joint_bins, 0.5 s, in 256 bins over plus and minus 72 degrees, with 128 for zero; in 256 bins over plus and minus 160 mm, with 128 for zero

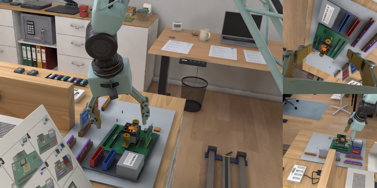R joints 33 38 122 -56 24 94, 531 -464 126, -10 -34 -94, 96 23 -18, 144. Torso joints 156. Base. Camera 290 388 682, 18 -87 -45, -97 -24 7

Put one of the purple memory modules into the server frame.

132 127 123 179 125 52 209 128 128 128 128
